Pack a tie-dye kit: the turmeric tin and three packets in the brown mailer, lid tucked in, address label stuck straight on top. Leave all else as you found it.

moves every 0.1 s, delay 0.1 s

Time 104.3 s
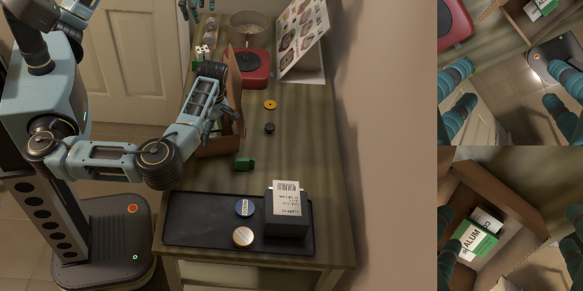C551 R500728449501600500437501422099t519443631i519558632m481558631r481442631e469678378 L488666513506599492449496414065t519541631i519459631m481459631r481541631e419641544

R503501468499475500500
R503501469499475500500e492501477
R504501469499474500500e492500479
R504502469500474500500e491501478
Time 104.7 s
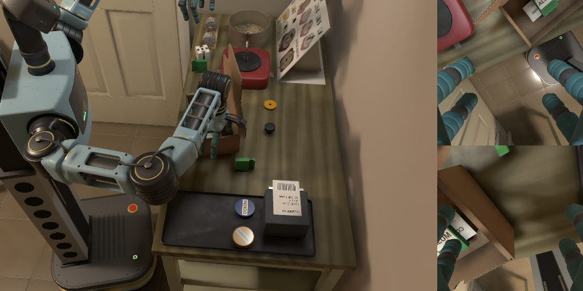C551 R501728438500600500462500407099t519443631i519558632m481558631r481442631e467679370 L488666513506599492449496414065t519541631i519459631m481459631r481541631e419641544

R504502469500475500500
R504502469500475500500
R504502469500475500500
R505503470500475500500
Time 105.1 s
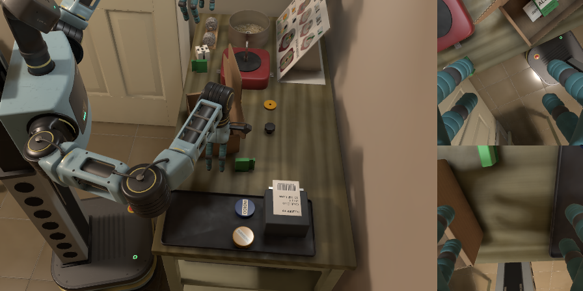C551 R503729428500600501491501400099t519443631i519558632m481558631r481442631e463679362 L488666513506599492449496414065t519541631i519459631m481459631r481541631e419641544

R505503470499475500500
R505504470499475500500
R505504470499474500500
R505504470500474500500
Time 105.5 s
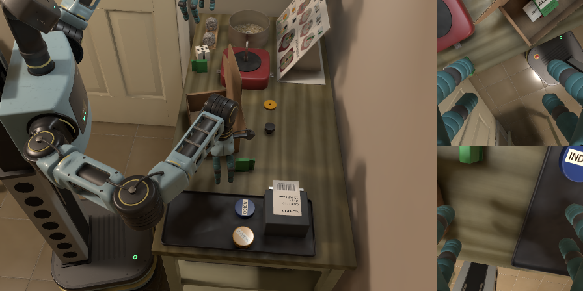C551 R505730418500600500519500402099t519443631i519558632m481558631r481442631e460681356 L488666513506599492449496414065t519541631i519459631m481459631r481541631e419641544

R505504469500474500500
R506505469500475500500
R506505470500475500500
R506505471500475500500
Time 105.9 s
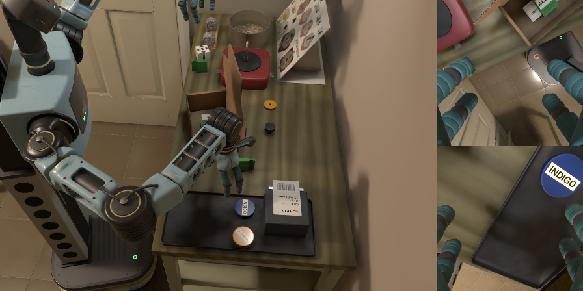C551 R507732408500600501547501412099t519443631i519558632m481558631r481442631e456682350 L488666513506599492449496414065t519541631i519459631m481459631r481541631e419641544

R506505471500475500500
R506505470499475499500
R505505470499474499500
R505504470499474500500
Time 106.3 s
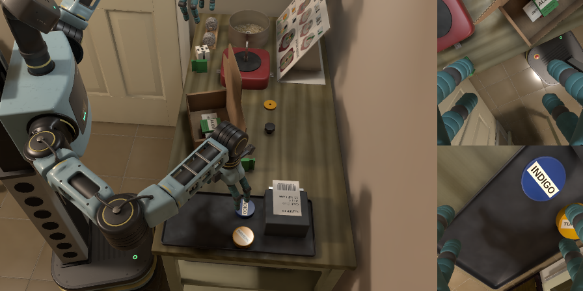C551 R509734398500600501570501429099t519443631i519558632m481558631r481442631e453683346 L488666513506599492449496414065t519541631i519459631m481459631r481541631e419641544

R506504470500474500500
R506505470500475500500
R506505470500475500500
R506506471500475500500
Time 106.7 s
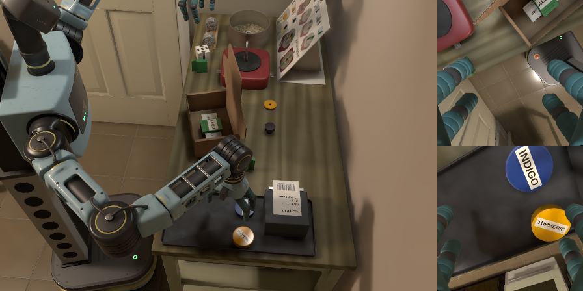C551 R512736388500600501588501453099t519443631i519558632m481558631r481442631e449684343 L488666513506599492449496414065t519541631i519459631m481459631r481541631e419641544

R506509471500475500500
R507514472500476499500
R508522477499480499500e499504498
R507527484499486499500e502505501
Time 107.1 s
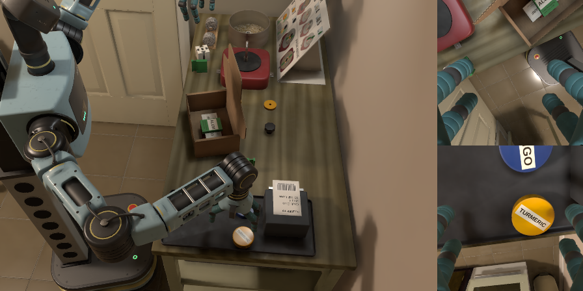C551 R514739378499600501598501480099t519443631i519558632m481558631r481442631e447686341 L488666513506599492449496414065t519541631i519459631m481459631r481541631e419641544

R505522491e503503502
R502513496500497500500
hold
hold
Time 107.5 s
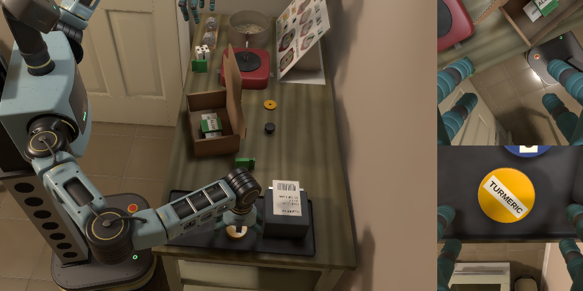C551 R516746374500600500600500492099t519443631i519558632m481558631r481442631e447687341 L488666513506599492449496414065t519541631i519459631m481459631r481541631e419641544

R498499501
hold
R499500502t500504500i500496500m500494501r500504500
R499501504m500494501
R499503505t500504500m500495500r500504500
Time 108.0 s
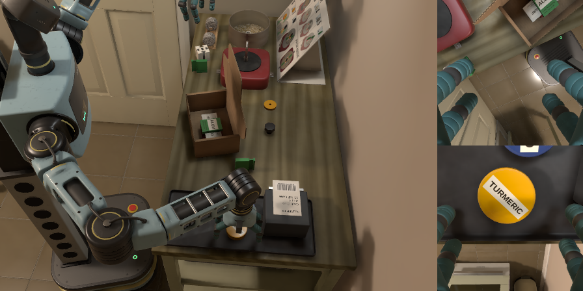C551 R516747374500600501600500492097t519444631i519557632m481557631r481443631e447687341 L488666513506599492449496414065t519541631i519459631m481459631r481541631e419641544

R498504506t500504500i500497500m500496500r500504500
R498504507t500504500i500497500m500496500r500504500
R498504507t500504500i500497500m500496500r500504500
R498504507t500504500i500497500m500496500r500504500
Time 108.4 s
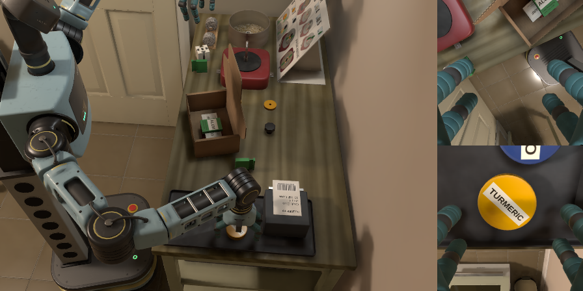C551 R516748376500600500600500492087t519449631i519553632m481551631r481448631e448687341 L488666513506599492449496414065t519541631i519459631m481459631r481541631e419641544

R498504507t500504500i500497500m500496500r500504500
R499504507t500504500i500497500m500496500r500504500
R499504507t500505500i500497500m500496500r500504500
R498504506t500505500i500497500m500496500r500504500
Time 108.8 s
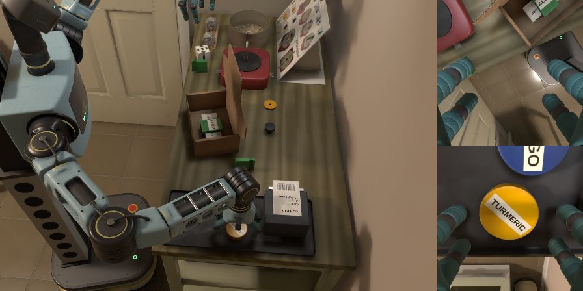C551 R516750378500600500600500492079t519454631i519549632m481546631r481452631e448688342 L488666513506599492449496414065t519541631i519459631m481459631r481541631e419641544

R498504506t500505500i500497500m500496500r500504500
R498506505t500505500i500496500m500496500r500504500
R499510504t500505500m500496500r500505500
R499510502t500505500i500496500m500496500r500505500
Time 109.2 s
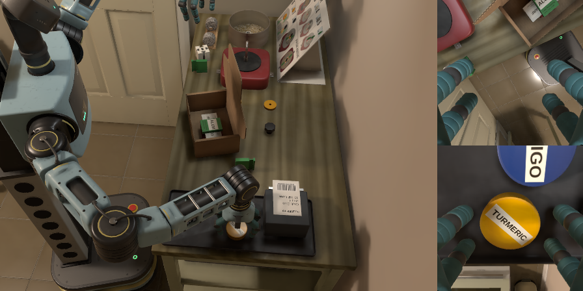C551 R516751380500600500600500492070t519460631i519546632m481542631r481457631e449688343 L488666513506599492449496414065t519541631i519459631m481459631r481541631e419641544

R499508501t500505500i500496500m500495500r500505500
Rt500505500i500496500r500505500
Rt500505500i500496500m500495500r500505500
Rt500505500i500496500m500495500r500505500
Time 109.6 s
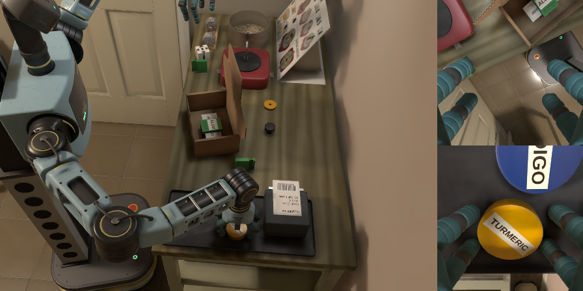C551 R516754380500600500600500492059t519466631i519542632m481537631r481462631e449689343 L488666513506599492449496414065t519541631i519459631m481459631r481541631e419641544

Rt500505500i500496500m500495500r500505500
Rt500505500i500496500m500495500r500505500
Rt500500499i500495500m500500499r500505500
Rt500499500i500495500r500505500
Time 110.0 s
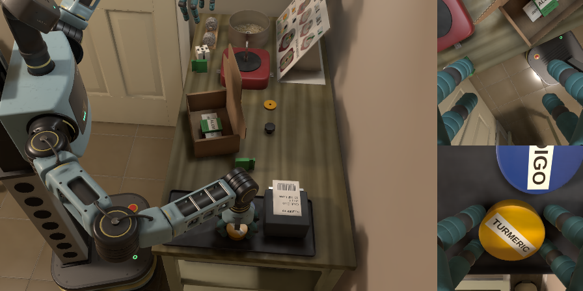C551 R516755380500600500600500492050t519471631i519537632m481534632r481468631e449689343 L488666513506599492449496414065t519541631i519459631m481459631r481541631e419641544

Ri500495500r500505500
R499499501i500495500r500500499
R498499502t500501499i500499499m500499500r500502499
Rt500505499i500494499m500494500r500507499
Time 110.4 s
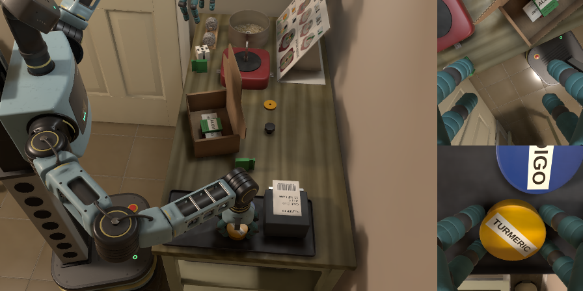C551 R516755380500600500600500492047t519470631i519533632m481535631r481470631e449689343 L488666513506599492449496414065t519541631i519459631m481459631r481541631e419641544

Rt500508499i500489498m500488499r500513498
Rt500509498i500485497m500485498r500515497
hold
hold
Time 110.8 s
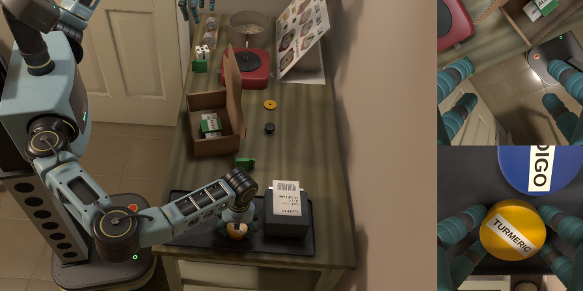C551 R516755380500600500600500492043t519473631i519532631m481533631r481472631e449689343 L488666513506599492449496414065t519541631i519459631m481459631r481541631e419641544

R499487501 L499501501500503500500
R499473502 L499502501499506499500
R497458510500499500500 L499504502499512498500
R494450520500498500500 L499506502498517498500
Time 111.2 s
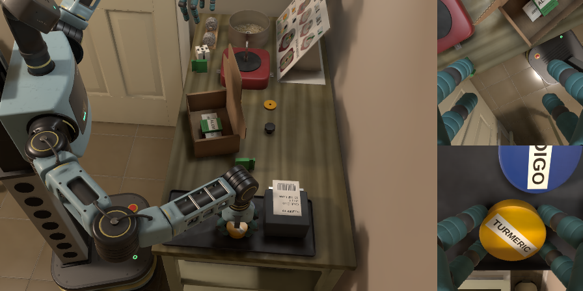C551 R516751381500600501600500492043t519473630i519532631m481533631r481472631e449688343 L489667513506599491447496415065t519541631i519459631m481459631r481541631e419641545

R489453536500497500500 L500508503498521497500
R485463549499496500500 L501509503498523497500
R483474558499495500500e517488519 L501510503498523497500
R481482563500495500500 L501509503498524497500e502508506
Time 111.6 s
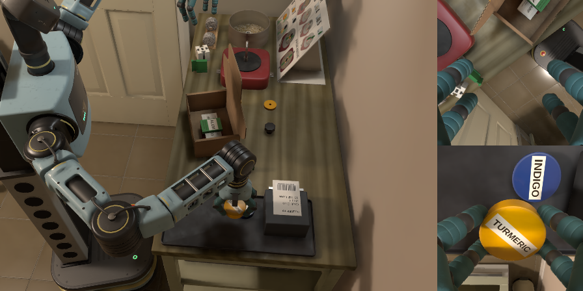C551 R513737390500600500600500495043t519473630i519532631m481533631r481472631e451684345 L489669513506599488430496429065t519541631i519459631m481459631r481541631e420643547

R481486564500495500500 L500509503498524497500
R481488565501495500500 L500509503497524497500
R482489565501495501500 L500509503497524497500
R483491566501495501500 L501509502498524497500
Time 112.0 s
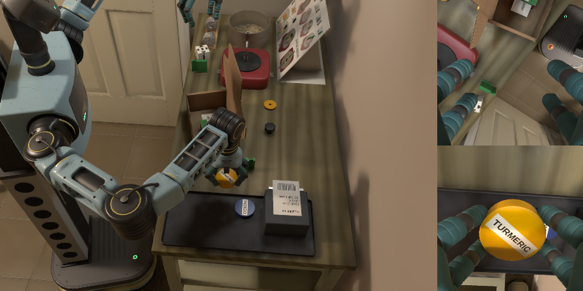C551 R507731411500600500600500500043t519473630i519532631m481533631r481472631e458681353 L490672514506599484413497451065t519541631i519459631m481459631r481541631e420646550

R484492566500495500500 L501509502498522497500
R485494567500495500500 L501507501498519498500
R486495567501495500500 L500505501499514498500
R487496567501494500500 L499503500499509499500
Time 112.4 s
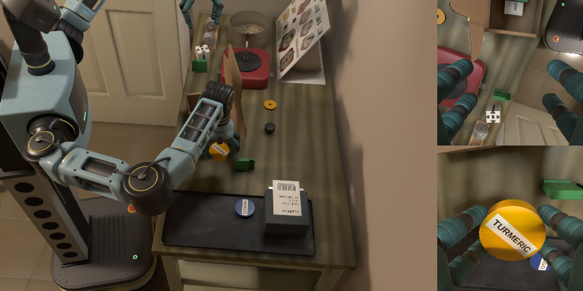C551 R502729433500600499600500506043t519473630i519532631m481533631r481472631e465679366 L490675515504598480403499475065t519541631i519459631m481459631r481541631e421649552

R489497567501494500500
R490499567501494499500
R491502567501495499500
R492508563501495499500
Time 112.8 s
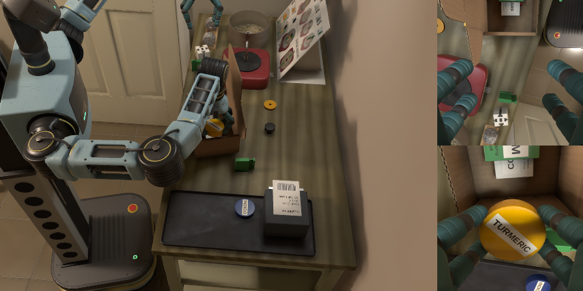C551 R499728455499600499599501513043t519473630i519532631m481533631r481472631e470678385 L490676515503598479402500482065t519541631i519459631m481459631r481541631e422650552

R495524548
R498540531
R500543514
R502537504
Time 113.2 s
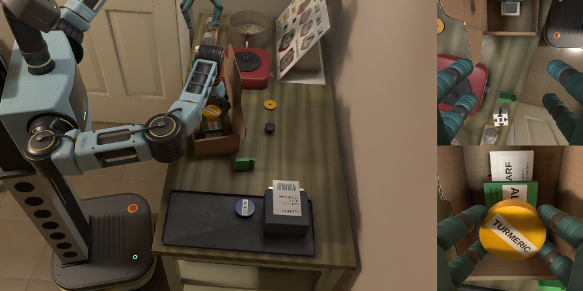C551 R497734473499600499599501517043t519473630i519532631m481533631r481472631e471681401 L490676515503598479402500482065t519541631i519459631m481459631r481541631e422650552

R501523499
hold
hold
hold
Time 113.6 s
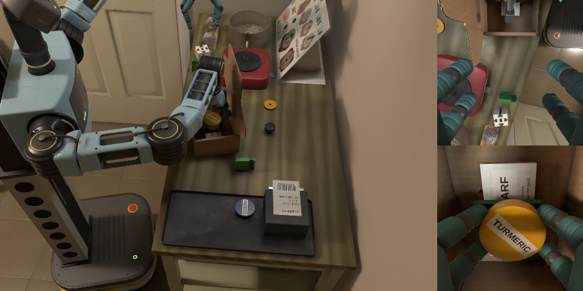C551 R497744475500600500599500517043t519473630i519532631m481533631r481472631e471686403 L490676515503598479402500482065t519541631i519459631m481459631r481541631e422650552

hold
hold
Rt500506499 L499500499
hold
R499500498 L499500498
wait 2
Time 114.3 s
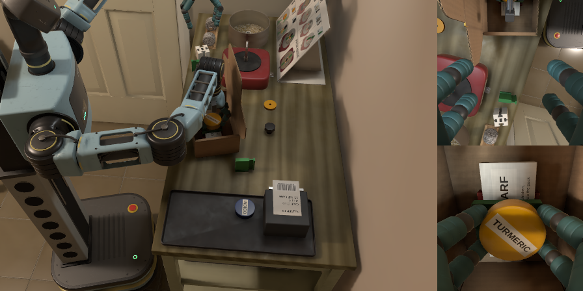C551 R498744474500600500599500517043t519473631i519532631m481533631r481472631e471686402 L490676515503598479402499482065t519541631i519459631m481459631r481541631e422650552

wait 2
R499497499t500505499i500490498m500490498r500511497
R499495499t500502500i500497500m500497500r500504500
R499487499t500499500i500501500m500501500r500499500
R499479498t500497500i500503500m500503500r500497500
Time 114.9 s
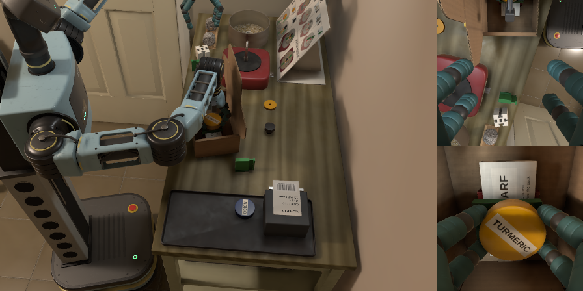C551 R498744474500600500599500517043t519472631i519532631m481533631r481472631e471686402 L490676515503598479402499482065t519541631i519459631m481459631r481541631e422650552

R499465495t500495500i500505500m500505500r500495500 L499499499
R499454490t500488500i500510500m500510500r500488500
R499449480i500507500m500507500r500490500
R499452472t500494500i500503500m500502500r500494500
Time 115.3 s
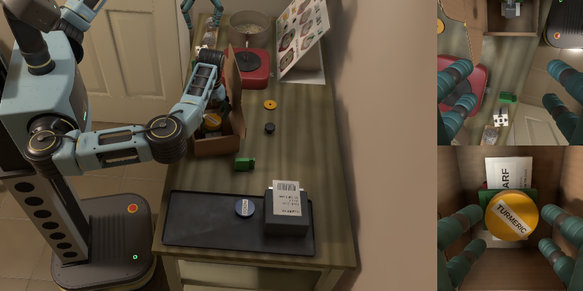C551 R498734473500600500599500517055t519466631i519537631m481538631r481466631e471681401 L490676515503598479402499482065t519541631i519459631m481459631r481541631e422650552

R499462472
R499473477i500499500
R499484485
Rm500499500
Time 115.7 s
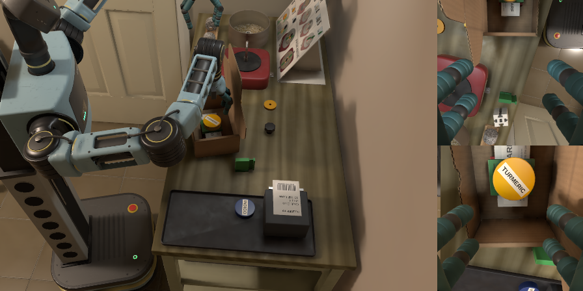C551 R498721465500600501599499517065t519460631i519541631m481541631r481460631e470676394 L490676515503598479402500482065t519541631i519459631m481459631r481541631e422650552

hold
hold
hold
R499493491501499500500t499505500i500495500m500495500r500504500 L502504499t500495500i500505500m500505500r500495500
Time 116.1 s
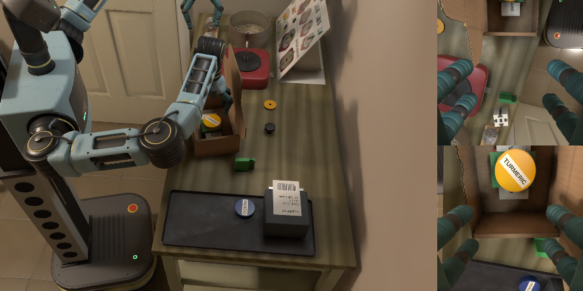C551 R498719463500600500599500517064t519460631i519540631m481540631r481460631e470675392 L491676515503598479402499482065t519541631i519459631m481459631r481541631e422650552

R499485481502499500500 L506509500
R499475470503500501500t500505500i500495500m500495500r500505500 L509514500t500495500i500505500m500505500r500495500
R500469462504500501500t500505500i500495500m500495500r500505500 L512517500t500495500i500505500m500505500r500495500
R500464456505500501500t500505500i500495500m500495500r500505500 L514521501t500495500i500505500m500505500r500495500
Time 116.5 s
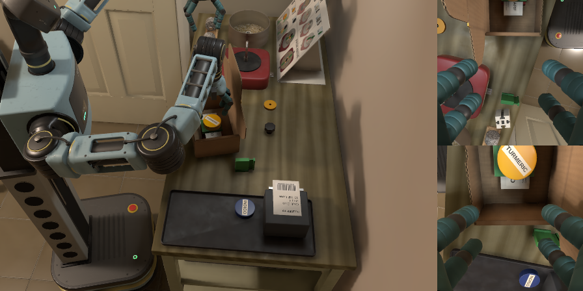C551 R498714457500600503598500518054t519465631i519536631m481536631r481464631e470674387 L493680515503598479402499482056t519535631i519464631m481464631r481536631e423651552

R501462453505500501500t500505500i500495500m500495500r500505500e489489460 L517524502t500495500i500505500m500505500r500495500
R506464455506500501500t500505500i500495500m500495500r500505500 L518526503t500495500i500505500m500505500r500495500
R515467460506500501500t500505500i500495500m500495500r500506500 L519527503501500499500t500495500i500505500m500505500r500495500
R527475470507500502500t500505500i500495500m500495500r500506500 L519527503t500495500i500505500m500505500r500495500
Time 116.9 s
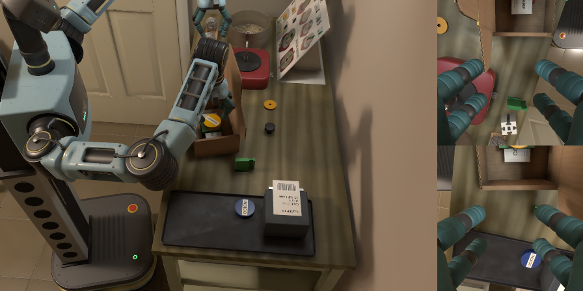C551 R499702443499600509598499518042t518471631i519530631m481530631r481470631e467671374 L499687516503598479402499482044t519529631i519469631m481469631r481531631e426654551

R537483481507500502500t500505500i500495500m500495500r500506500 L519527503t500495500i500505500m500505500r500495500e512509492
R543495496506500501500t500505500i500494500m500495500r500506500 L516523503500500499500t500495500i500505500m500505500r500495500
R545504507505500500500t500505500i500494500m500495500r500506500 L513519502t500495500i500505500m500505500r500495500
R539508512504500500500t500505500i500494500m500495500r500506500 L510514502t500495500i500505500m500505500r500495500
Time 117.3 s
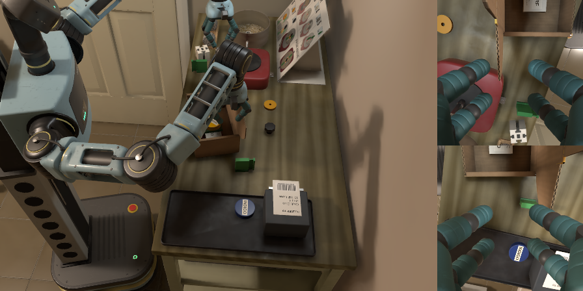C551 R511697437496598517598500518030t518478631i519524631m481524631r481477631e466670373 L505696517503598480402500483032t519523631i519475631m481475631r481525631e430657549

R530510512t500505500i500494500m500495500r500506500 L507513501t500495500i500505500m500505500r500495500
R518516510502500499500t500505500i500494500m500494500r500506500 L504517498t500495500i500505500m500505500r500495500
R507523508t500505500i500494500m500495500r500506500 L502523495t500495500i500505500m500505500r500495500
R501525506t500505500i500494500m500495500r500506500 L500524494t500495500i500505500m500505500r500495500
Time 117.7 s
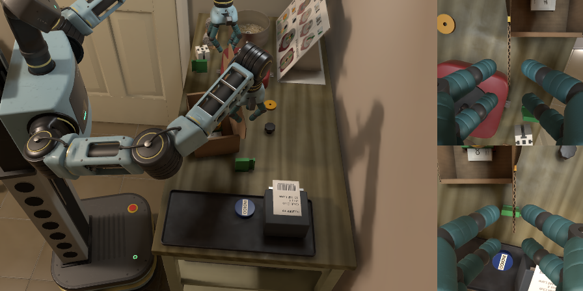C551 R521701441496598520598500518017t518484631i519517631m481518631r481484632e468671381 L508701517504598479402500482020t519517631i519481631m481481631r481519631e432659548

R499522504t500505500i500494500m500495500r500506500 L500522495t500495500i500505500m500505500r500495500
R499516503t500505500i500494500m500495500r500506500 L500516496t500495500i500505500m500505500r500495500
R498510502t500505500i500494500m500495500r500506500 L499511498t500495500i500505500m500505500r500495500
R498506501t500505500i500494500m500495500r500506500 L499506499t500495500i500505500m500505500r500495500
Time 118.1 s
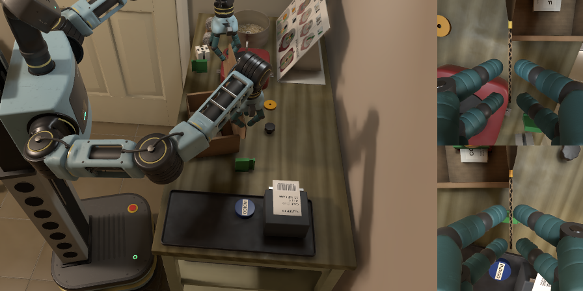C551 R521708443497598521598500518004t518490631i519510631m481513631r481491632e469674381 L508709515504598480402500483008t519510631i519487631m481486631r481514631e433662549

R498503501500501500500t500505500i500499500m500495500 L498502499t500495500i500505500m500505500r500495500
R497502500500504500500t500499500m500494500r500500499 L497501499500497500500t500500499i500505500m500505500r500495500
R495502500500507500500t500504498i500490496m500492497r500509496 L496500498500492500500t500501500i500503500m500501500r500495500
R493502500500513500500t500513492i500476487m500479488r500522487 L494500498500486500500t500494498i500507497m500507497r500493497
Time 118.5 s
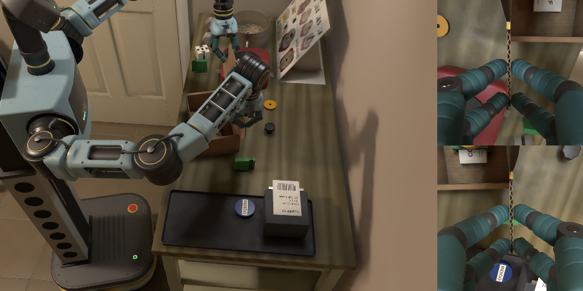C551 R521709443497598521599499515001t518492631i519509632m481509632r481493632e469675380 L508710515504598480402500481001t519508631i519491632m481491632r481508631e433663549

R491501500500518500500t500522486i500467477m500469478r500533477 L491500497500481500500t500484493i500520489m500520489r500481489
R489501500500522500500t500524485i500465474m500466475r500535474 L490500496500478500500t500476486i500530479m500532478r500471479e489493508
R488500501500524500500t500523486i500465475m500467476 L489500496499476500500t500475484i500533476m500535475r500469477e489491507
R488500501500525500500 L489499495499475500500t500476485r500470478
